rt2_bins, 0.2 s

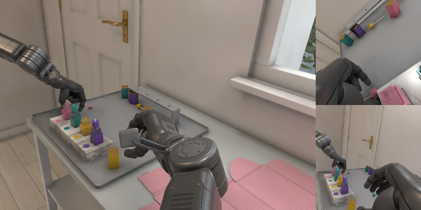R 431 -184 158, -9 71 -70, 66 57 50, 36, tips 15 21 124, 21 72 125, 4 72 125, -12 73 122, -28 75 109. L 500 241 33, 0 1 -100, -100 1 0, 18, tips 15 -24 125, 15 -70 125, 6 -43 74, -10 -40 67, -21 -39 59. Base. Camera 149 -551 472, 62 65 -44, 74 -68 5

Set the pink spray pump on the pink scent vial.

0 128 128 128 128 128 128 158 128 128 128 128 128 128 128 128 128 128 128 128 128 128 128 128 129 121 128 128 128 209 128 128 128 128 128 128 128 128 128 128 128 128 128 128 128 128 128 128
